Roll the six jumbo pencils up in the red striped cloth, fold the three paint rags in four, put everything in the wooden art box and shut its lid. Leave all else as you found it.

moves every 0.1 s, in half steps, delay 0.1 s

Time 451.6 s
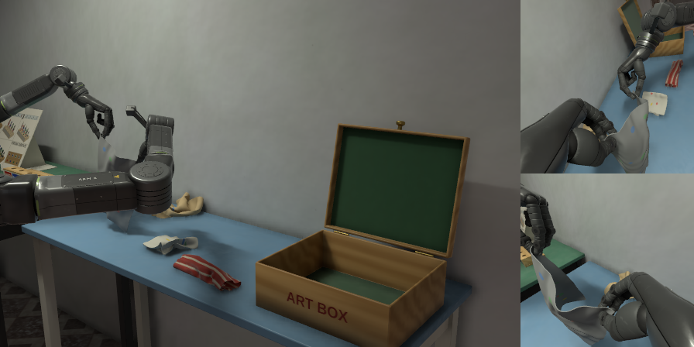C514 R409589655443579521531497595000t517545622i523556625m506552623r490543556l478542551e438575546 L374571679508597478401506488000t517455623i524443626m506450622r490457556l478458551e276558674

R513488510496510482500e496468511 L507510522503476498500
R513486510498512484500 L507510522503476498500
R515488509496512485500 L509510521503476498500
R515484509496512485500 L509510521503476498500
R515486509496512482500 L509510521502476499500
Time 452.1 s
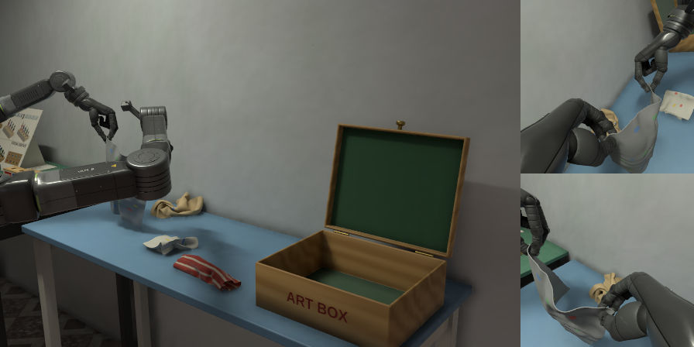C514 R413587658455586523539495592000t517545622i523556625m506552623r490543556l478542551e437569548 L376574684513597482405508470000t517455622i524443626m506450622r490457556l478458551e275558675

R513488510496512482500 L509510521500476497500
R514488512496512485500 L508512519503476498500
R514488512496512485500 L508512519503476498500e496494498
R514486512498510484500 L509510521503476498500
R515486509498510484500 L509508521503476498500
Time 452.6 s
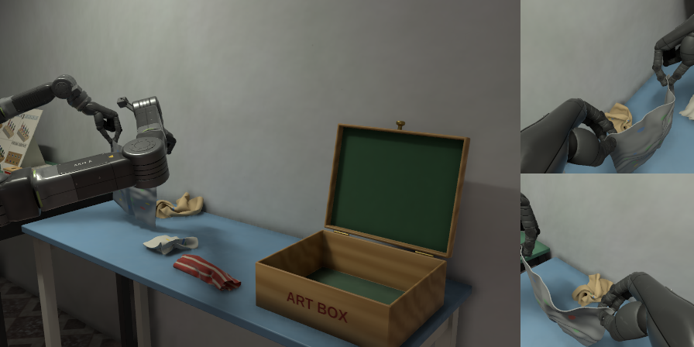C514 R417585661470592524547492588000t517545622i523556625m506552623r490543556l478542551e435563552 L378577690518597487413510451000t517455622i524443626m506450622r490457556l478458551e274558674

R515488509495512484500 L509510521503476498500
R513486510495512484500 L509510521503476498500
R513488510496512485500 L509510521503476498500
R513488510497510487500 L509510518503478498500
R513490507497510487500 L507506515503482498500
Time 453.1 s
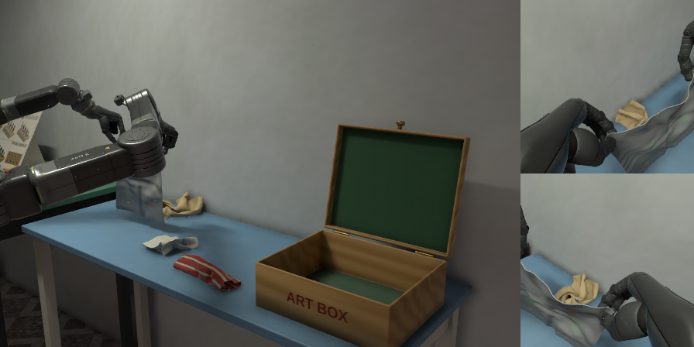C514 R421583664484596523554489583000t517545622i523556625m506552623r490543556l478542551e432558556 L381580697522597493425513435000t517455622i524443626m506450622r490457556l478458551e276557674

R508490504499508488500 L506506511502486499500
R504494502 L503504508502490499500
R503496500499502496500
L500498500501498502500
R499496498500500500500
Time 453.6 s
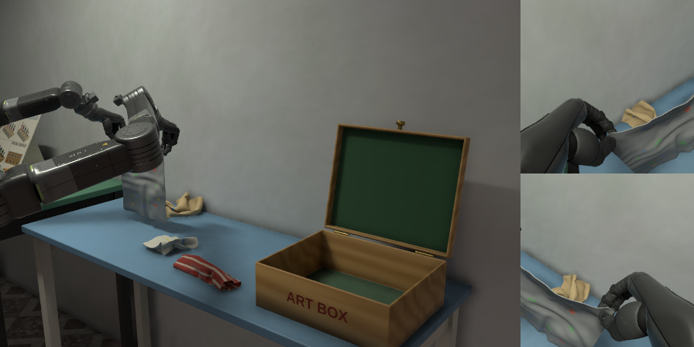C514 R423581666492597523557486581000t517545622i523556625m506552623r490543556l478542551e430556559 L382582699524597496432514428000t517455622i524443626m506450622r490457556l478458551e277557674

hold
hold
hold
hold
L499496496
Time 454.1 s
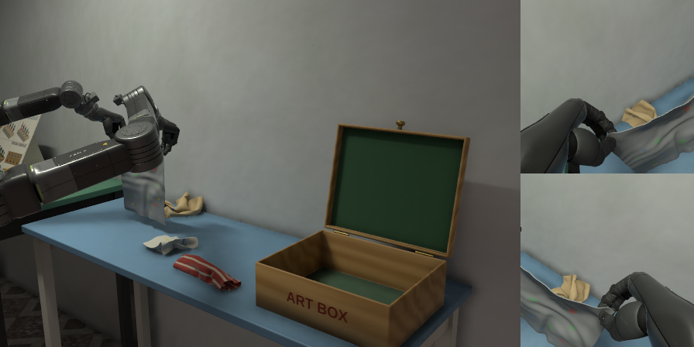C514 R423581666492597523557486581000t517545622i523556625m506552623r490543556l478542551e430556559 L382582699523597496432513428000t517455622i524443626m506450622r490457556l478458551e277557674

hold
hold
hold
hold
hold
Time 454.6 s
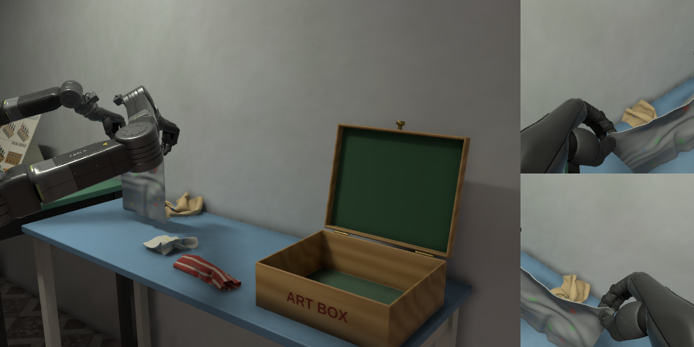C514 R423581666492597523557486581000t517545622i523556625m506552623r490543556l478542551e430556559 L382581699523597496432514428000t517455622i524443626m506450622r490457556l478458551e277557674

hold
hold
hold
hold
R502504499 L500504500
R504512502 L501510502
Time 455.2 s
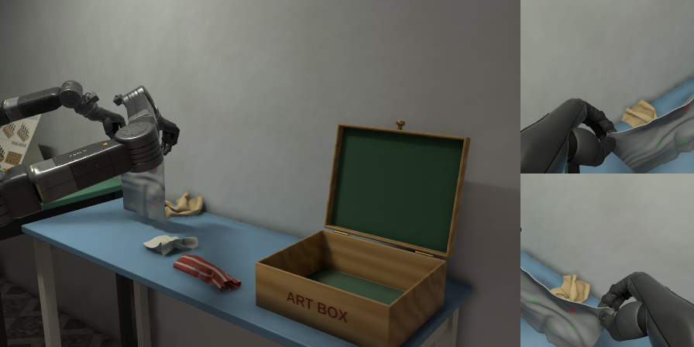C514 R423581666492597523557486581000t517545622i523556625m506552623r490543556l478542551e430556559 L382581699523597496432514428000t517455622i524443626m506450622r490457556l478458551e277557674

R508520504 L505520506500500497500
R508526504502500499500 L506524508
R507528502e503510500 L505528506500500497500
R503528500502502499500 L501528504
R499526496502502499500 L498528497502500499500e494508502
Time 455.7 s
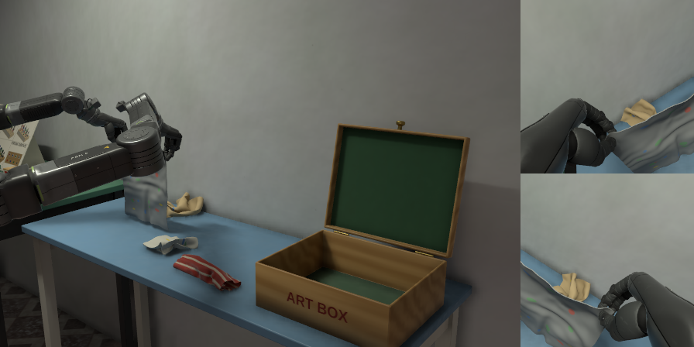C514 R425587667492597523557485581000t517545622i523556625m506552623r490543556l478542551e431559559 L383587701524597496432514428000t517455622i524443626m506450622r490457556l478458551e278560675

R495526491 L494526492
R492528486 L490524487
R491524485 L488524484
R486522483 L486524483
R484520482 L485520481
